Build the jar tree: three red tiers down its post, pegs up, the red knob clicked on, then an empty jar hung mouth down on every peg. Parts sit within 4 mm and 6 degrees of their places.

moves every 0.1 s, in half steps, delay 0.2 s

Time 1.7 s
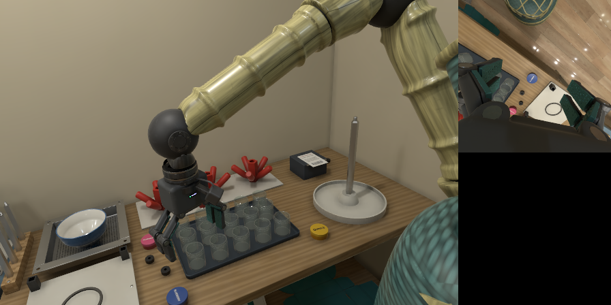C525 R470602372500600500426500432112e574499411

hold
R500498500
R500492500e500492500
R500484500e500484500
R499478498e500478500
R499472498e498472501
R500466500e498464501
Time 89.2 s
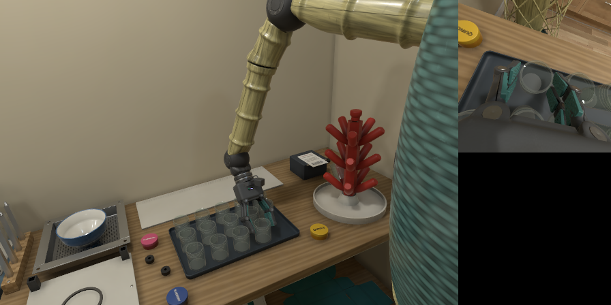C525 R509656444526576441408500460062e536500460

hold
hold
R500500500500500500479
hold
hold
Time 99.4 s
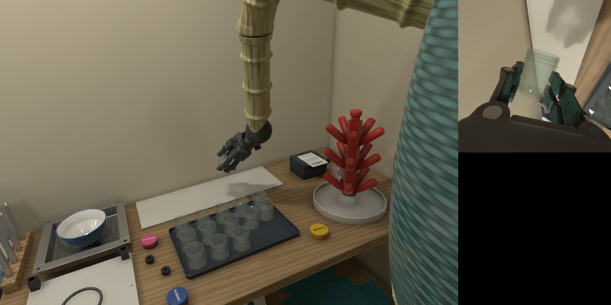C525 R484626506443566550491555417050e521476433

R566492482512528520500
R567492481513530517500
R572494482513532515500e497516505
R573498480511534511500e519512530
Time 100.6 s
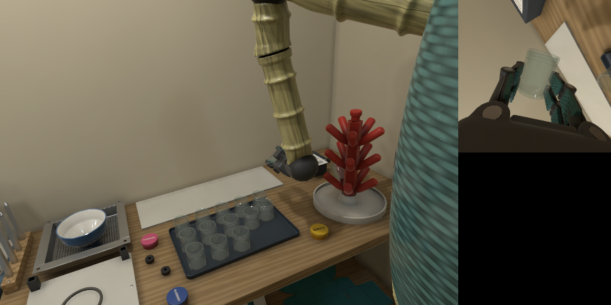C525 R530622494482533593432564464050e522484440

R585510476512532492500
R581514479512530492500
R561514487509522495500
R538512494503512497500
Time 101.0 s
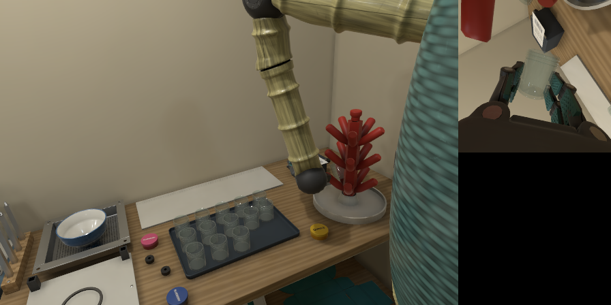C525 R552623489510522597429570491050e521492441

R516508498502506499500
hold
hold
hold
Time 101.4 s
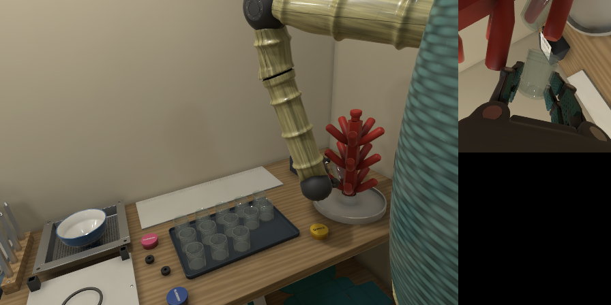C525 R559625487518518597430572500050e521498444

R506506498498500501500
R513516496
R526530495
R536540494e511548524
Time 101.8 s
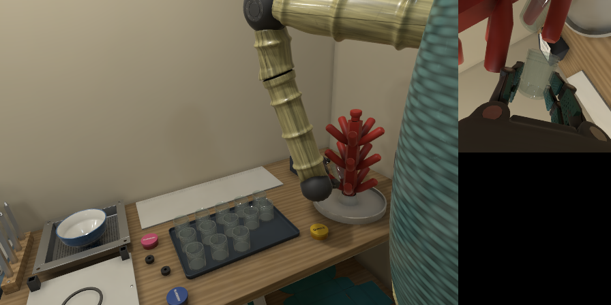C525 R559626487519519596430571500050e521499444

R540542493498502501500e512554522
R538540494e509550516
R528536494
R517530495
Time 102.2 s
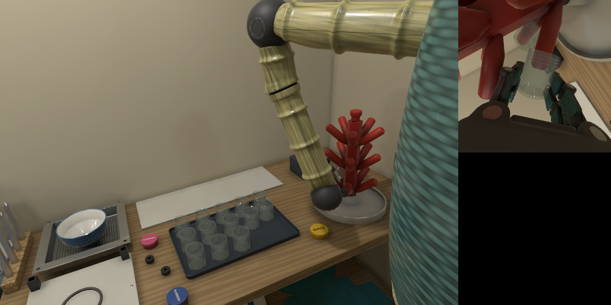C525 R568635486519520596430571499050e523508448

R510520497
R506512498
R502504499
hold
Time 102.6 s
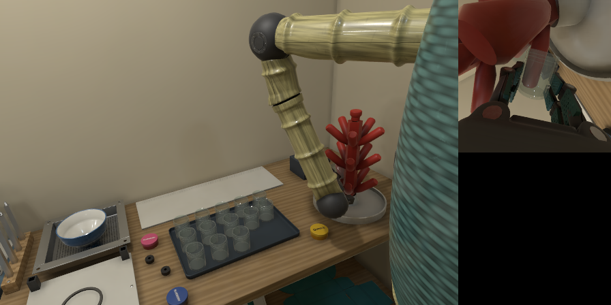C525 R571641485519520596430571500050e524516450

hold
R500500500500500500512
hold
hold
hold
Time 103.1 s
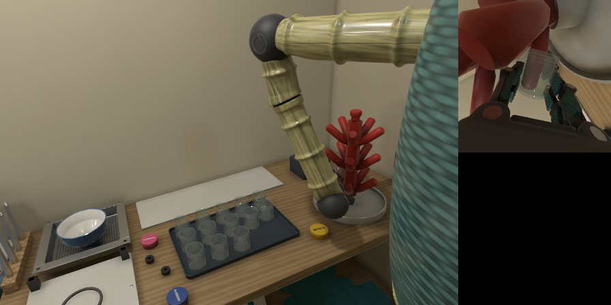C525 R572641486519520596430572499055e524517450

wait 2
R492492492
R483482482
R469468469
R455458459500498500500
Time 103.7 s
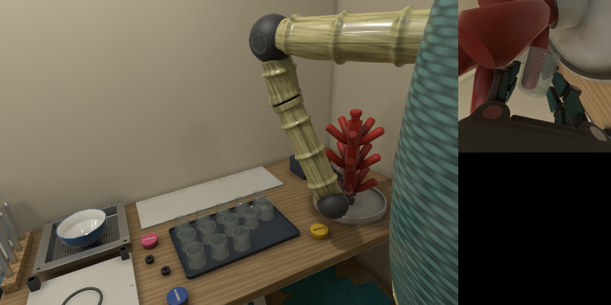C525 R571641485519520596430571499062e524516450

R442454464493492504500
R435452477488486508500
R424450488484484511500
R415452493483482513500
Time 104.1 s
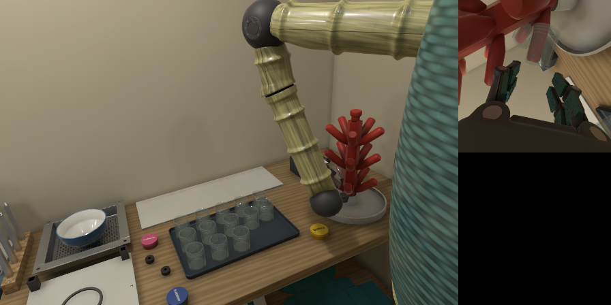C525 R561633477516522596429570496062e520506444

R409454492483480515500e518406483
R406458489483480515500
R408462484484478517500
R406464476484478519500
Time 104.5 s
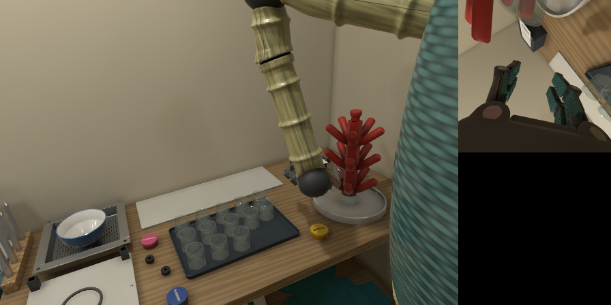C525 R543622475501535594425562478062e521485439

R408470468485476521500
R411476463486474523500
R417486455486474523500e518476505
R423496449487474522500e513492511
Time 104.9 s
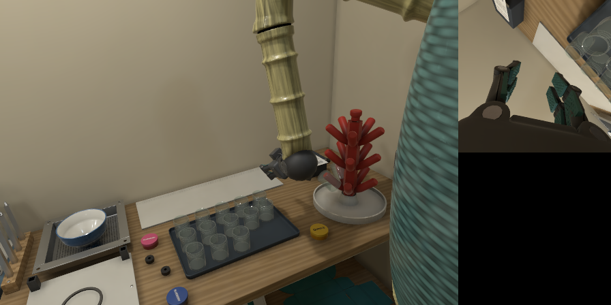C525 R522614470480544588422547459062e525470435

R433506444487474522500e503510512
R439514438488474524500
R448524433490472524500
R457538429490472524500
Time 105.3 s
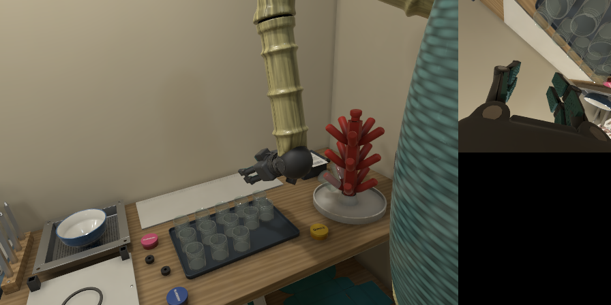C525 R505613458457547577426530440062e527467435

R466550431490472524500
R475560432492472523500
R484568442494474522500
R492570455493478521500
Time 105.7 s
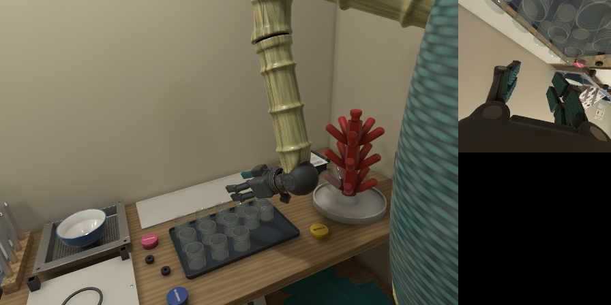C525 R495620443435543562436512424062e523479438

R497556474496484514500
R501538489498490507500
R501518496
R501506498
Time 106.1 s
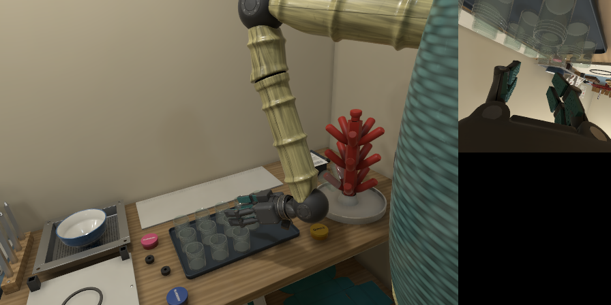C525 R493633434421535549448501415062e518500440

hold
hold
R500512500
R500528500
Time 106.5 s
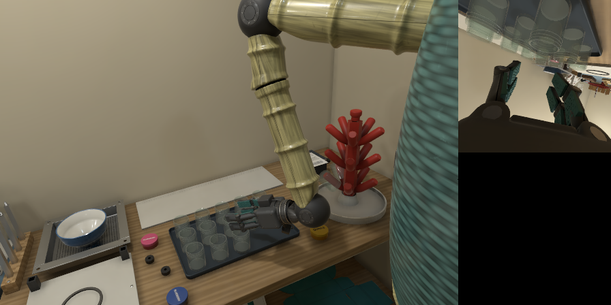C525 R493636433419535548449500414062e518503441

R500550500
R500566500
R500564500
R500554500
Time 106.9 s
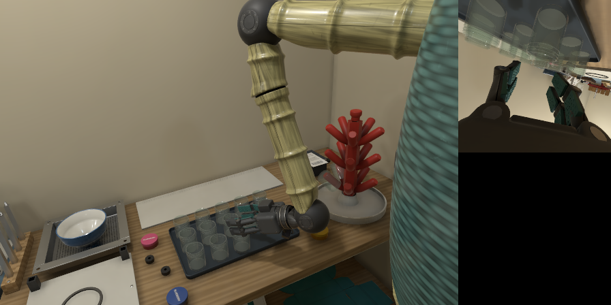C525 R493642433419535548449500414062e517509441

R502536499
R502522499
R500510500
hold
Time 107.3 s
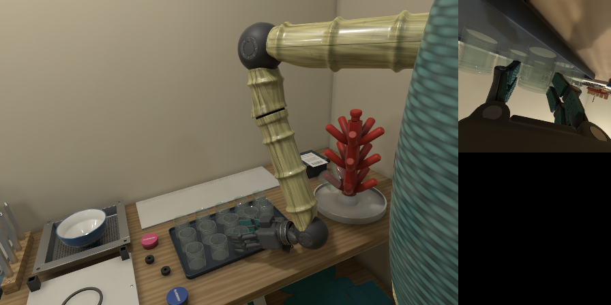C525 R493654433419535548449500414062e516521441

hold
hold
R500498500500500500479
hold
hold
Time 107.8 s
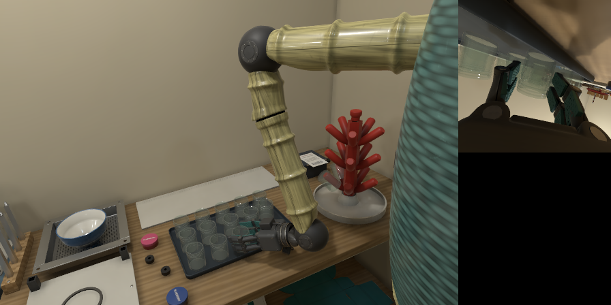C525 R493655433419535548449500414062e516523441

R499500498
hold
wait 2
R500488500
R500470500
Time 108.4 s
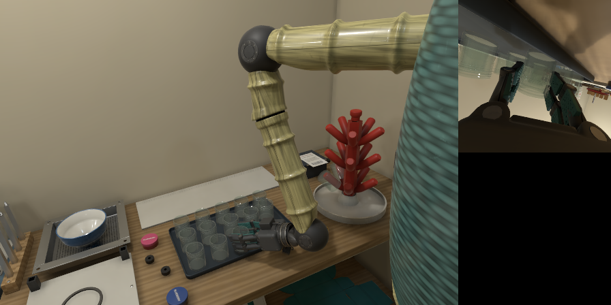C525 R493655433419535548449500414051e516522441

R500442500499498498500
R499420502500498494500
R497416518499496482500
R495424533498494469500
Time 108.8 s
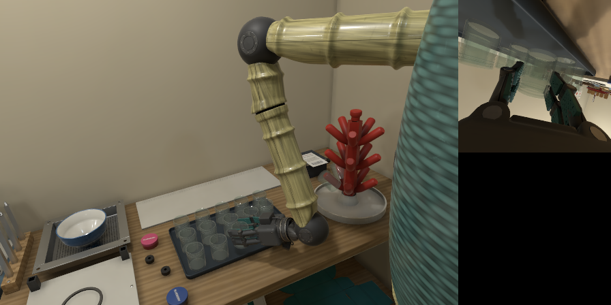C525 R493649433419535547450500414051e516515441

R494438545496494464500
R493452556494494464500
R492464567494494464500
R489472574492496463500
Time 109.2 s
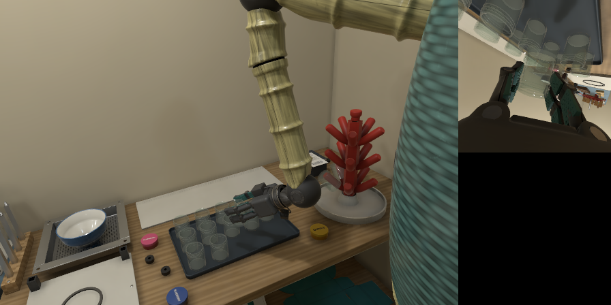C525 R492632440426551543454508412051e519485437

R490480575492496463500
R489486578492494463500
R489492578492494463500
R489496580490494463500
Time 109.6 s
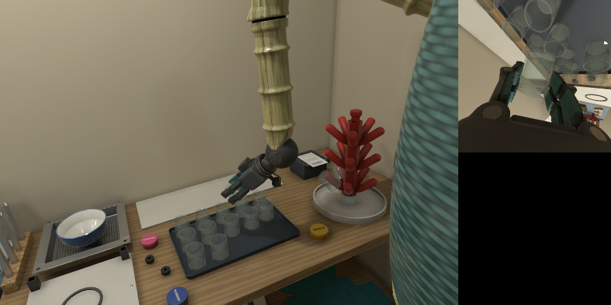C525 R490626455441572537461515409051e526464432

R490504582490494465500
R492508583490494465500
R492512581488494466500
R489516580488494464500
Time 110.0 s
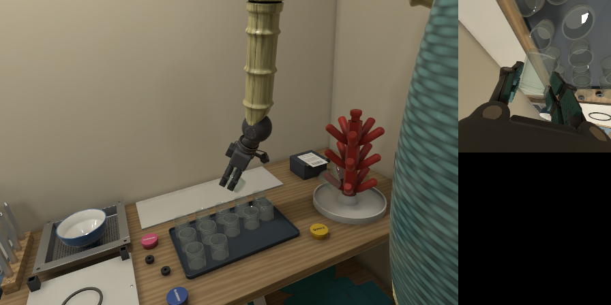C525 R487626473461588529470518406051e531459434

R489522580488494466500
R489526580488494466500
R490532575486492466500
R489536574486492466500
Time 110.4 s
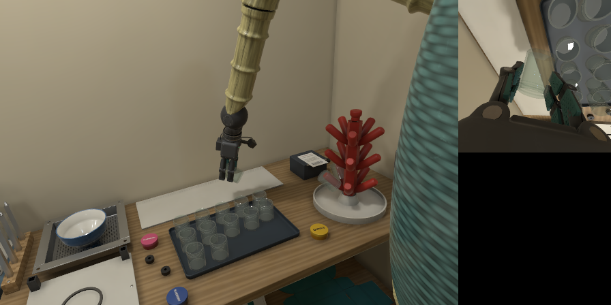C525 R485629492485597519480516403051e534466443

R490542569487492468500
R493548564489492468500
R493554556489490470500
R493558541488490472500
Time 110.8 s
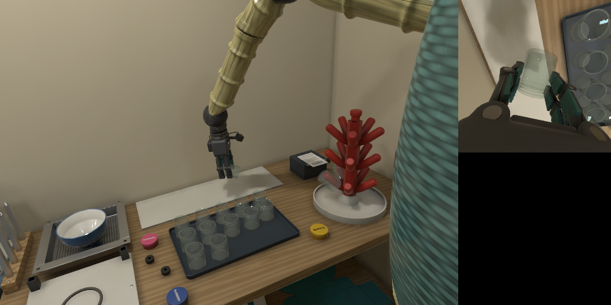C525 R483637509510599508489509401051e533487453

R497560526490494478500
R499558513493496483500
R499550504497496490500
R499540498501498498500
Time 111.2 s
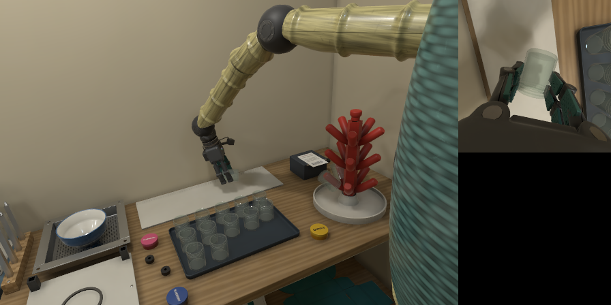C525 R482648518529596500496501400051e530515456

R499526498
R499516498
R499506498
hold
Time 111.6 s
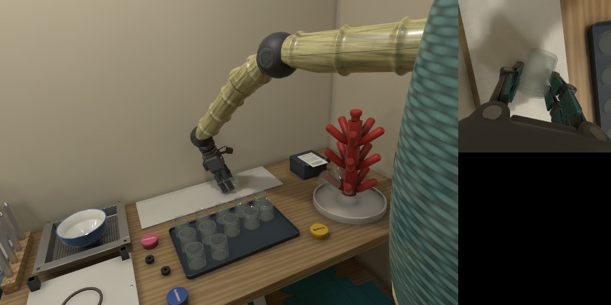C525 R482659519535594499498500400051e529528455

hold
R499502498500500500515
hold
hold
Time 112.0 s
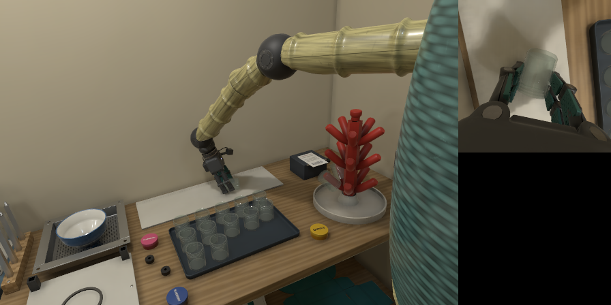C525 R482660519535594500498500400051e528529455

hold
R502498499499500502500
R502496499500500506500
R504496501500500515500
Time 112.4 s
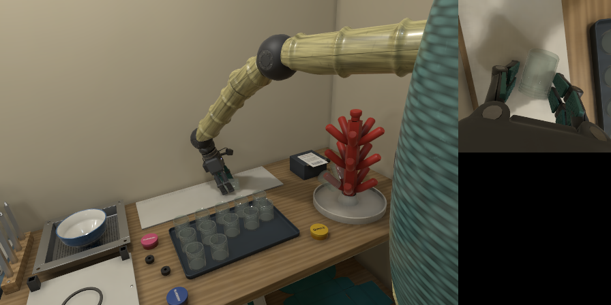C525 R482660519535594499498500400066e528529455

R506494500501500525500
R511496501500500531500
R510494499501500535500
R510496499499500535500
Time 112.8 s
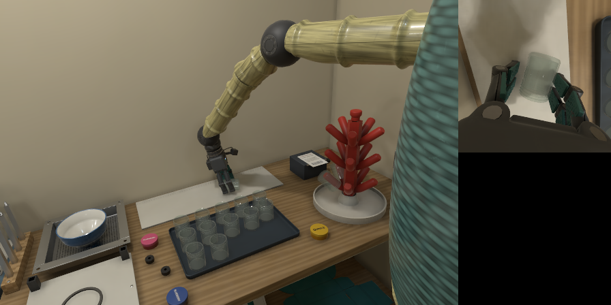C525 R483660519521598500498500400066e532521458

R510496499500500537500
R512496499500500537500
R512496499500500537500
R510496499500500537500
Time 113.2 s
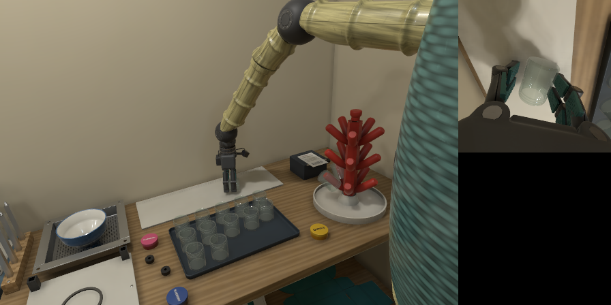C525 R485659519494600501498500400066e545509467

R510498499500500537500
R510500499499500535500
R510500499499500534500
R509500502499500527500
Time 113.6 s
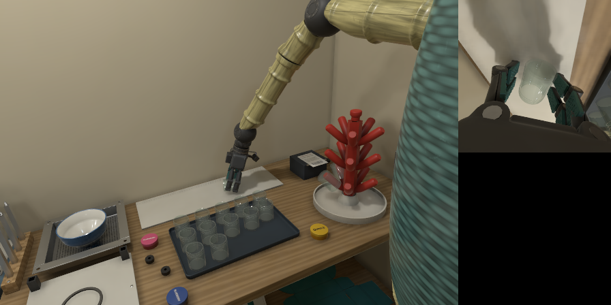C525 R487658519467594501498500400066e565507479

R507498502501500518500
R504500499501500510500
R499500498499500504500
R500500500
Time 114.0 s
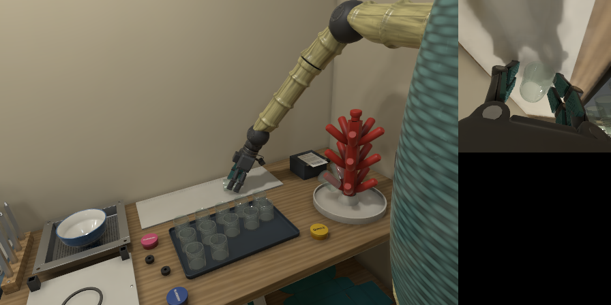C525 R489658519451587501498500400066e585514487

hold
R502500499500500500475
hold
hold
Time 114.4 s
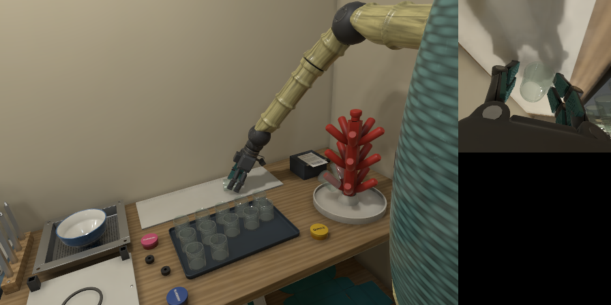C525 R489658519450587501498500400066e587515488

hold
hold
hold
R500486500
R500470500
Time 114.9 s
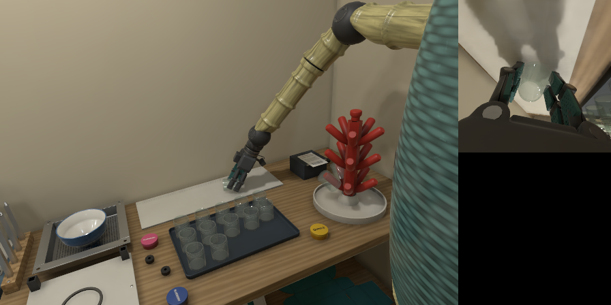C525 R489658519450587501498500400050e587515488

R507450504499500496500
R522438511497502490500
R544438523496504487500
R567448538494504485500
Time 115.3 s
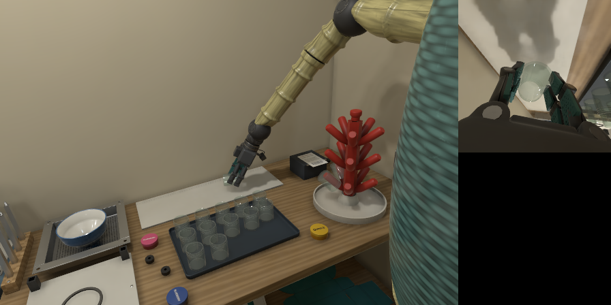C525 R490651520452588501497500400050e588509487

R583456543491504484500
R590462546491504484500
R592466541493504483500
R593470536493504483500
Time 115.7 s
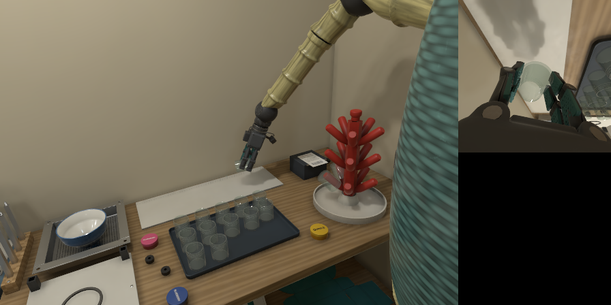C525 R506640528462592498494495400050e592496486

R596470533491504484500
R598472531489502484500
R601476528489502484500
R600478524489504482500
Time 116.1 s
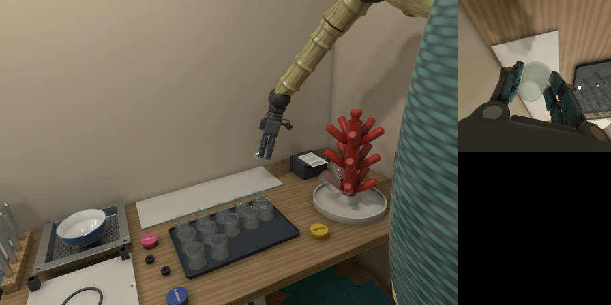C525 R527633536472596493490490401050e601489486

R602478517489504482500
R603476511489504482500
R605480506486504481500
R605480504484502480500
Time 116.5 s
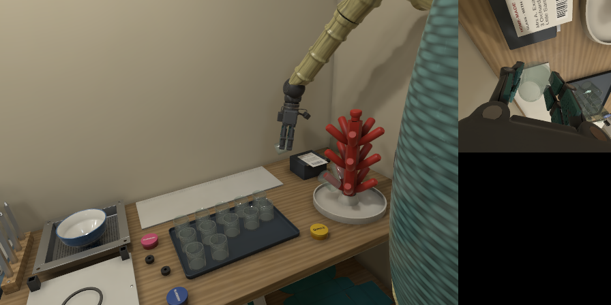C525 R546629541482598487487484402050e609484486

R605484496482502480500
R605484489480504481500
R605484481478504479500
R603484475477502477500
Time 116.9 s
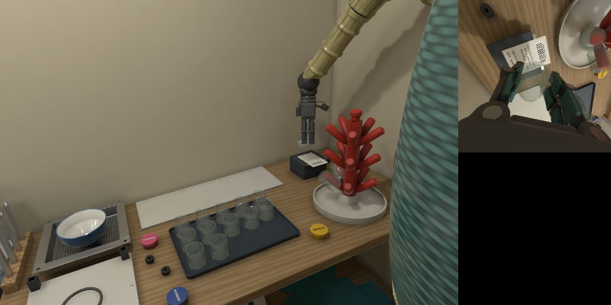C525 R572625541497597474480474405050e616481485

R599486468475500476500
R593490462470500475500
R585492455470500475500
R575494450470500475500
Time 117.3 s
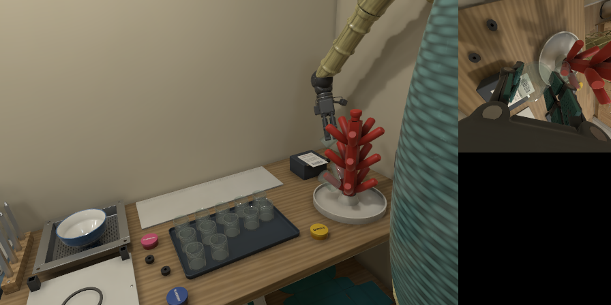C525 R594622535511590457474461412050e620480485

R564496447468498476500
R553500446467496478500
R541502445469496478500
R532506445469496478500
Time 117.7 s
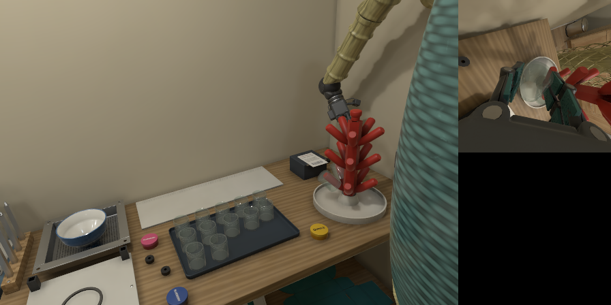C525 R610621525526575439466448422050e618484486

R526508443469496478500
R517510443469494479500
R510512445470494481500
R503512451472494483500
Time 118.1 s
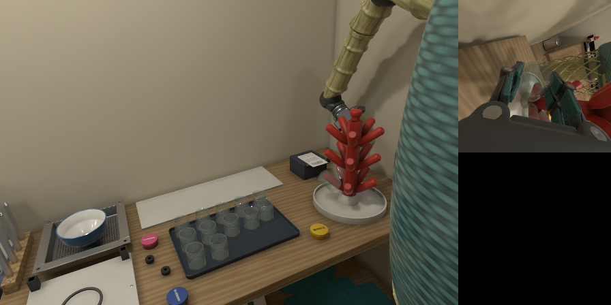C525 R617623513538553425459437434050e612492488

R501510465480496489500
R499508475488498493500
hold
hold
